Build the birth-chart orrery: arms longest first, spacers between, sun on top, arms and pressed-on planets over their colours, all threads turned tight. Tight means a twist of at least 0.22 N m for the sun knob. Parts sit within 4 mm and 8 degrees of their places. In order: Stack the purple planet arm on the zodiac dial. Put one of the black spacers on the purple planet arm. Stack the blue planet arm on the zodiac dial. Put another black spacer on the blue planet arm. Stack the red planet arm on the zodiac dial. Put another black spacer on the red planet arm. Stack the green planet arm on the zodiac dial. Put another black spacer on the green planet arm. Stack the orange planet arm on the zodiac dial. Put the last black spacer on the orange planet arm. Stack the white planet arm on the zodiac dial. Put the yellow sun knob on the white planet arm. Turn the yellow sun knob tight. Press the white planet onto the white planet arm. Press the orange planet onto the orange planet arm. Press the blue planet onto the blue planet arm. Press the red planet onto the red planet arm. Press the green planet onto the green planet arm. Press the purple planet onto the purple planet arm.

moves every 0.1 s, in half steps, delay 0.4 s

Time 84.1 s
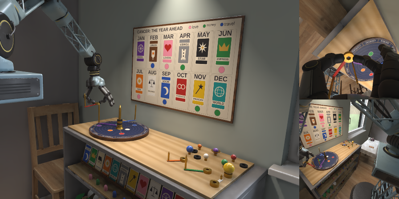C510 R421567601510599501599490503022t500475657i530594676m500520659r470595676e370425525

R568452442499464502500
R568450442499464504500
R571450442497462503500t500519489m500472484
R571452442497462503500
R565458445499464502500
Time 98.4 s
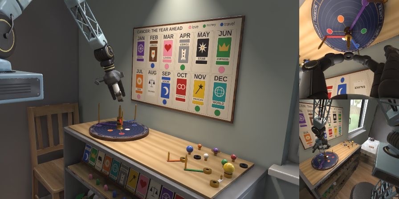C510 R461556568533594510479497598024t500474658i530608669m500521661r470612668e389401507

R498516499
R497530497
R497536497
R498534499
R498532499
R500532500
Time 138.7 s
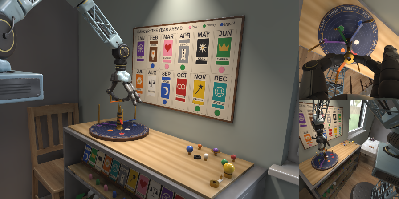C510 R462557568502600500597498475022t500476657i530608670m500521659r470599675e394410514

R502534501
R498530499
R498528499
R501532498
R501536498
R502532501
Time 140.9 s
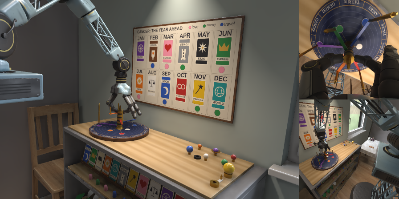C510 R462574568500600500597500475028t500473657i530608670m500524660r470599675e400419519

R564474444506472500500i500505495m500500501r500507494e551466462
R585506428507466498500i500504496r500505496e583476458
R588522425508464499500e597486457
R583528429508464499500r500503497e596496461
R580526431508464499500i500501499e594500462
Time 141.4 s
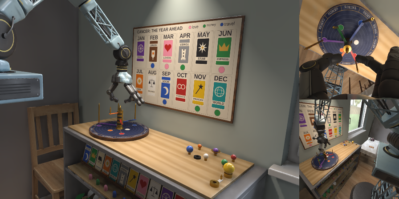C510 R466557564501600502598500483035t500469657i530621660m500528659r470620661e402407511

R579526433508466499500e595502457
R576526433510468501500e597506452
R575526435509468502500e598510447
R575526435507468501500
R577526435507466501500
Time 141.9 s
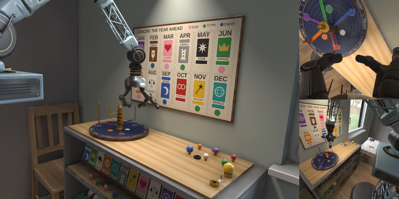C510 R487563547500600509599499515035t500470658i530624657m500528660r470624657e426406500

R580528432509466502500
R584528430509466505500
R585528428509464505500
R585530428509462505500
R587530427507462504500
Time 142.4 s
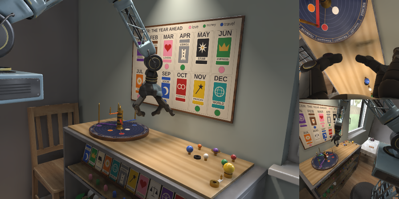C510 R507570530495599515590498543035t500470658i530625657m500528660r470625657e450410486

R589530427507464504500e578556443
R588530428508464507500e575564446
R587530430508464507500
R587532427506464505500
R585530428505464507500
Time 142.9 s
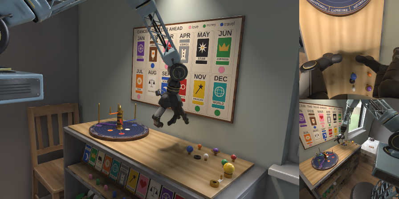C510 R526576514486597518574498568035t500470658i530625657m500528660r470625657e469419473

R579528436505466507500
R568524445503472505500
R547516461503482503500
R528508477502488501500
R515504489
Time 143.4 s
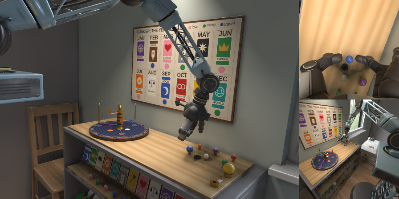C510 R551584494473595517545497589035t500470658i530625657m500528660r470625657e490441457

R508504494500496500500
hold
hold
hold
hold
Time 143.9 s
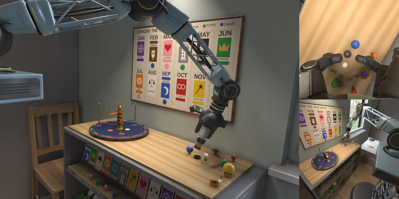C510 R560588486469594514533496594035t500470658i530625657m500528660r470625657e495450453

hold
R498522499500494500500
R497546500500488500500
R497560500500490500500
R499554502500494500500
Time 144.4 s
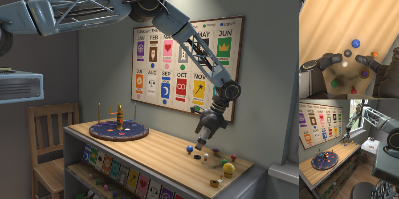C510 R560588486469594514532496595035t500470658i530625657m500528660r470625657e495450452

R498538499
R498524499
R500514500
R500508500
hold
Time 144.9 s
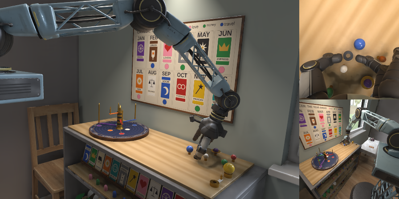C510 R560600486467594512526497597035t500470658i530625657m500528660r470625657e497460453

hold
Rt500500501
Rr500499501
hold
hold
Rt500503501m500496500
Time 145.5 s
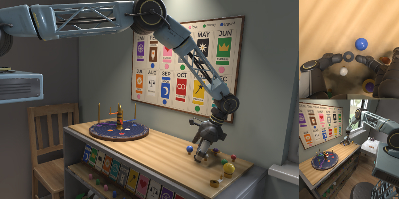C510 R560601486468594512526496596035t500470657i530625657m500528660r470625656e497461453

R500502500t500504501m500495500
Rm500495500
R500502500t500504500m500495500
Rm500495500
Rt500499500m500498500
Rt500499499i500499501m500497498r500498502
Rt500501499i500495505m500495497r500493506
Ri500493506
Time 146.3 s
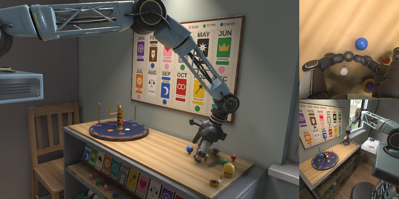C510 R560601486468594512526496597024t500474658i530625657m500521661r470625657e497461453

R498498499t500503500i500493506r500493506
R498488499t500504499i500492506r500493506
R498472499i500492506m500497500r500492506e492482512
R498450499t500504499i500492506m500495499r500492506e488464508
R499434502t500502499i500492505m500496499r500492506
R500440500t500501500i500497502m500497499r500492505
R498460499r500495503
